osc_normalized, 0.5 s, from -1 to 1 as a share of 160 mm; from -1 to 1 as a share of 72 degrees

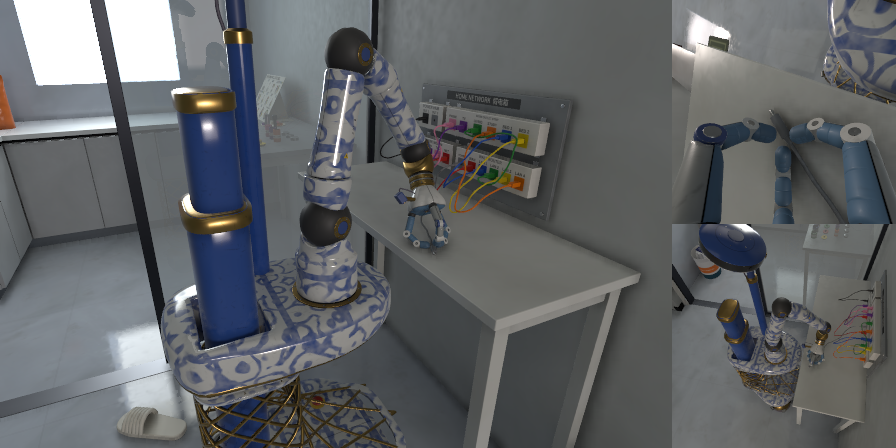R 315 -50 8, -13 -59 -79, 18 77 -61, 18, tips 0 -18 132, 14 7 131, -15 8 132. Base. Camera -254 -765 443, 37 84 -39, 91 -41 -1

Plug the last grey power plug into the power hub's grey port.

[-0.007, -0.008, -0.021, 0.000, 0.000, 0.000, 0.94, 0.000, 0.046, 0.000, -0.046, -0.027, -0.003, 0.043, -0.034, -0.004, 0.000, 0.000, 0.000]
